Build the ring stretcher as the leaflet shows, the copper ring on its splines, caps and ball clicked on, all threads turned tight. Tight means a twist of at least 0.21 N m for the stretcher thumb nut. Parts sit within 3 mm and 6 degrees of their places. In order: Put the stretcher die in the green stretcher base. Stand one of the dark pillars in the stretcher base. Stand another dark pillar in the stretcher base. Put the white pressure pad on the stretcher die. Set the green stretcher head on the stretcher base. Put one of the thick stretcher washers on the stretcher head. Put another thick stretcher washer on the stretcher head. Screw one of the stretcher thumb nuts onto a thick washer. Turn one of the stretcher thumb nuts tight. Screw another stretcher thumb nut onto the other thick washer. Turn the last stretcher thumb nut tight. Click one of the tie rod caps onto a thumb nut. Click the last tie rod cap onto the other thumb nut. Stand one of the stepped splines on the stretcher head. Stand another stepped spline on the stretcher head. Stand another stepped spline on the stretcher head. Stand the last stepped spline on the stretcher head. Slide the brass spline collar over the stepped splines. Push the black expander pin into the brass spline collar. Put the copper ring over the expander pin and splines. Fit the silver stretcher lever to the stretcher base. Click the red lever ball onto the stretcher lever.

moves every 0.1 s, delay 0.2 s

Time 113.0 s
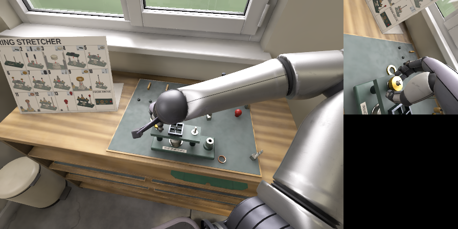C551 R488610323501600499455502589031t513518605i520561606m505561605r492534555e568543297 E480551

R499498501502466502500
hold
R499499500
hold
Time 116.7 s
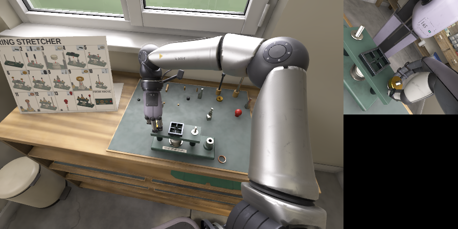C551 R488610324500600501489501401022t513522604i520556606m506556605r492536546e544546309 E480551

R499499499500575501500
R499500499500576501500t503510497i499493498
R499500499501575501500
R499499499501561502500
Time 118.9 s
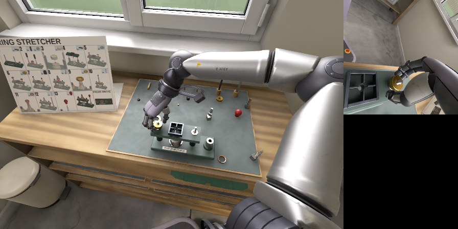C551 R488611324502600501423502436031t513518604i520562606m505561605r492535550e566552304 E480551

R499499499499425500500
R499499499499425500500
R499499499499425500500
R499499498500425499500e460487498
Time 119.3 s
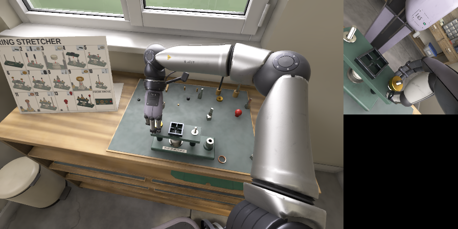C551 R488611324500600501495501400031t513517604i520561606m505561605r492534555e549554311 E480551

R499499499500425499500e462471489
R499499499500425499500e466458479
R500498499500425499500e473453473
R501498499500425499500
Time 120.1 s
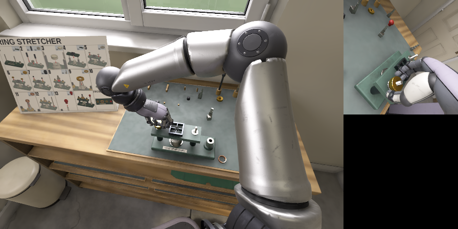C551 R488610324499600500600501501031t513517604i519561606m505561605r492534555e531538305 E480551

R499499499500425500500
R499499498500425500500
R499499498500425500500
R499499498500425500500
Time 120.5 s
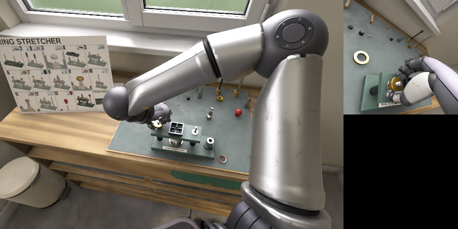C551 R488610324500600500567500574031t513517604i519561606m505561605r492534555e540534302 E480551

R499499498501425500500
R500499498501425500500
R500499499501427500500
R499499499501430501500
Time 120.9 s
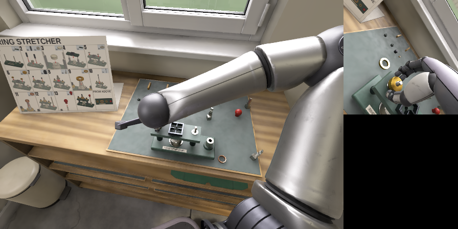C551 R488610324500600499482501598031t513517604i519561606m505561605r492534555e567541297 E480551

R499498500501439501500
R498498501502459502500
hold
R499499501501491501500
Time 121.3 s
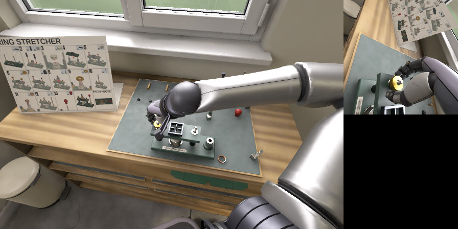C551 R488610323501600499425502566031t513517604i519561606m505561605r492534555e577549294 E480551

hold
hold
hold
R499500499
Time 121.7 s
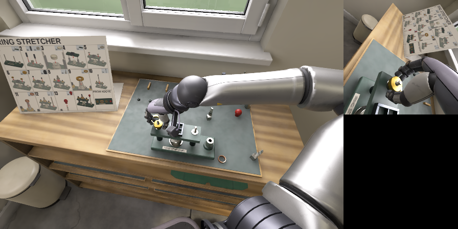C551 R488610324499600500414499551031t513517604i519561606m505561605r492534555e580552294 E480551

hold
Rt500501500i500497500m500498500
Rt500505500i500494500m500495500
R499500499500501499500
R499500499500502499500i500494500m500495500
Rt499499500i500499500m500497500
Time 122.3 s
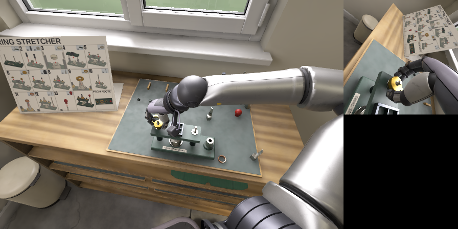C551 R488610324500600500414500551026t513520604i520558606m505558605r492534555e580552294 E480551

R500500499500503500500t500504499i500497499m500498499
R500500499500503500500t500509498i500495498m500497498r500500498
R500500499500516500500t501512497i499494498m500496498e497497501
R500499499500533500500m500495498r500500497
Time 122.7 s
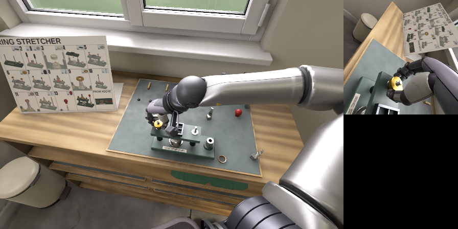C551 R488610323500600500415500553023t513520604i520556606m505556605r492534555e579551294 E480551

R499499499500550500500i499493499
R499499500501562500500i499493498m500494498r500500498
R499499500501570500500t502509498r500500498
R499499500502574500500r500500498e433464515
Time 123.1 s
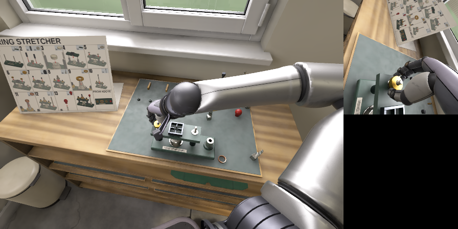C551 R488610323501600499438501579021t512522604i520556606m506557605r492534552e576548295 E480551

R499499500502575500500
R500499500502576500500r500500498
R499499500502575500500
R499499499502575499500t502511498r500501498
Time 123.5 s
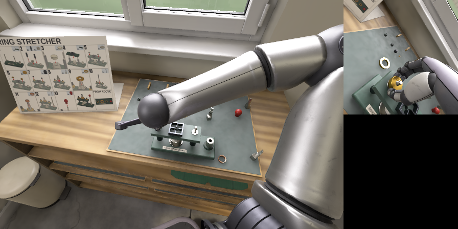C551 R488611324500600499512501599022t513521604i520555605m506556605r492534550e558537299 E480551

R499499499501575499500
R499499499501575499500
R499499499501575499500t503512497i499495499m499496499r500501499
R499499499501575499500
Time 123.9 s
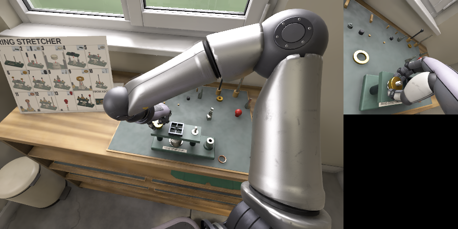C551 R488610324500600500581500559022t512521604i520554605m506555605r492535548e538534302 E480551

R499499499501575500500
R499499499500575500500
R500499500500575500500
R500500500500575500500
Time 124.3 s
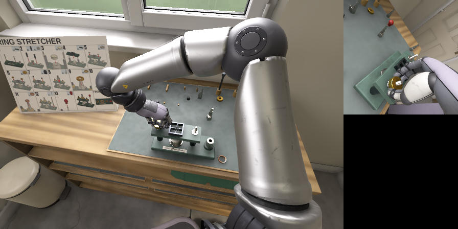C551 R488610323500600500598500481021t513522604i520555605m505556605r492536547e529538304 E480551

R500499500500575500500
R500500500500575500500e535511507
R499500500500575500500e551520509
R499500499500575500500e565530509
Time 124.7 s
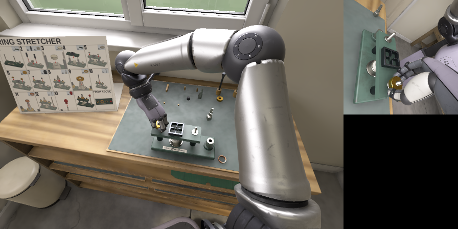C551 R488611323500600500554500416021t513522604i520555605m505556605r492536547e531541307 E480551

R500499500500575500500e571531502
R500499500500576500500e571526493
R500499499499576500500e568518483
R500499499500576501500t503510498i499493498m500495498
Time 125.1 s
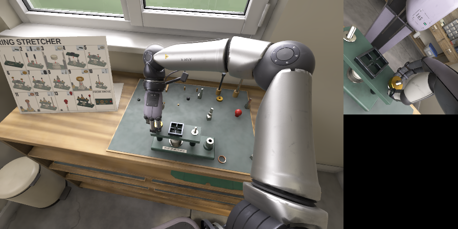C551 R488611323500600501476501403021t513522604i520556606m505556605r492536547e548548309 E480551

R500499499500575501500
R499499499500575501500
R499499499500566502500
R499499499500545502500
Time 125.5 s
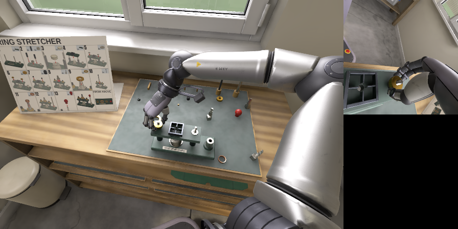C551 R488611324502600500412502452021t513523604i520556606m505556605r492536547e568551303 E480551

R499499499500524502500
hold
hold
hold
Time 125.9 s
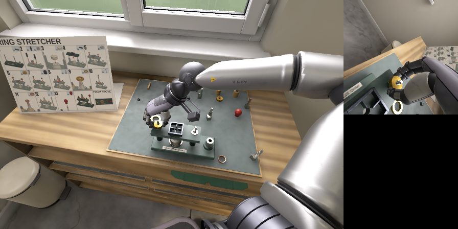C551 R488611324500600499400500499021t514522604i520556605m505556605r492536547e574546295 E480551

hold
Rt501506499i499495499m500497499
R499499499501499500500t500501500i500499500m500499500
R499499499501498500500t500499500i500501500m500501500
R499500499501494500500t500498500i500503500m500503500
R500500499500476499500t500497500i500504500m500504500
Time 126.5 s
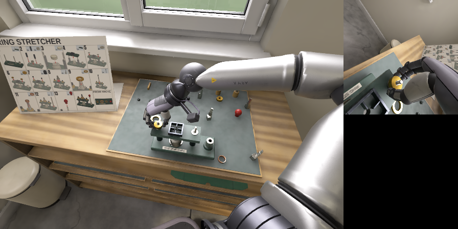C551 R488611324500600500400500500022t514521605i520556606m505556605r492536547e575546294 E480551

R500500499500454499500
R499499500499437500500i500503500r500499501
R499499500499429501500r500499504
R498499499499426501500r500498505
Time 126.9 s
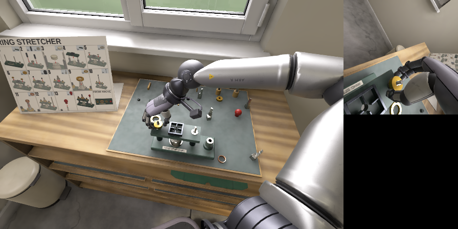C551 R488611324501600501402501480029t513519605i521560606m505560605r492536547e573549298 E480551

R498499499499424501500t499500500m501501500r500499505
R498499498499424501500r500499505
R498499499499424500500
R499499499499425500500r500500502
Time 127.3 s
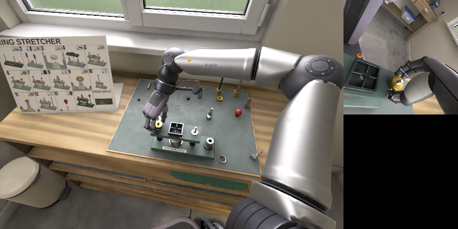C551 R488611324501600501445501417031t513518605i521561606m505560605r492534552e560553307 E480551

R499499499499425499500i499500500
R499499499500425499500
R499499499500424499500e462482495
R499499498500424499500e465465485
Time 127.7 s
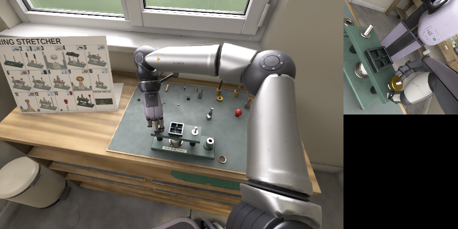C551 R488611323499600500523500403031t512518605i520562606m506561605r492533555e544554312 E480551

R500499499500425499500e467452475
R500498499500425499500e478454473
R501498499500425499500
R501498499500425499500
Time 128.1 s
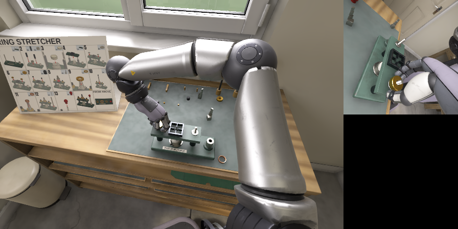C551 R488611323499600501587501451031t512518605i520562606m506561605r492534555e532546310 E480551

R501499499500425499500
R500499499500425499500
R499499499500425499500
R499499499500425499500
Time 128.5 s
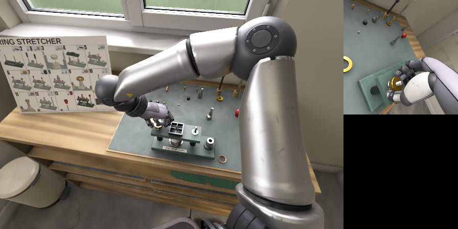C551 R488611324500600500595500530031t512518605i520562606m506561605r492534555e533536304 E480551

R499499499500425500500
R500499498500425500500
R499499498500424500500
R499499498500424500500
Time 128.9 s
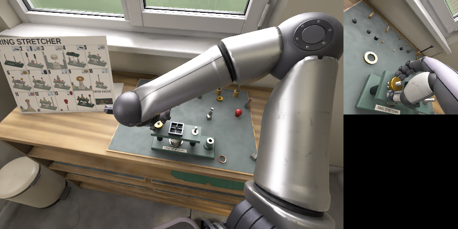C551 R488611324500600500543500590031t512518605i520562606m506561605r492534555e547535301 E480551

R499500498501425500500
R499499499501428500500
R499499500501432501500
R499498501501447502500
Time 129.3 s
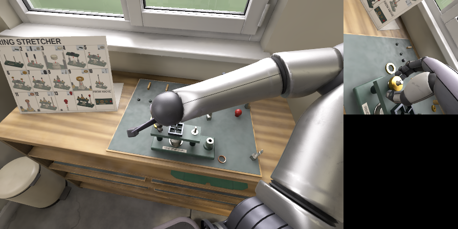C551 R488611323501600499464502593031t512518605i520562606m506561605r492534555e569543297 E480551

R499498501501467502500
hold
R499499500
hold
